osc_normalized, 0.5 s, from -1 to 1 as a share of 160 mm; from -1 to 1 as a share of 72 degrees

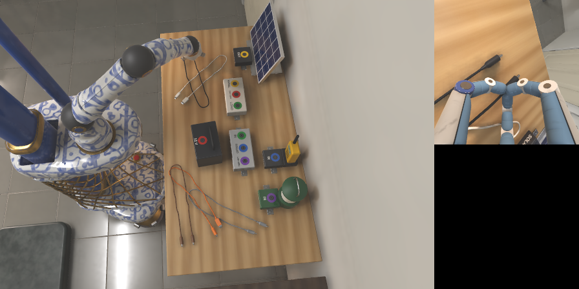R 474 400 831, 1 55 -83, 82 47 32, 2, tips 0 -9 132, 7 4 129, -9 7 132. Base. Camera 519 -564 2034, 2 38 -93, 100 -10 -2

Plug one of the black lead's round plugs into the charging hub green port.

[0.234, -0.621, 0.312, -0.241, -0.188, -0.022, 1.00, 0.000, 0.017, -0.012, -0.022, -0.011, -0.013, 0.022, -0.011, -0.010, 0.000, 0.000, 0.000]
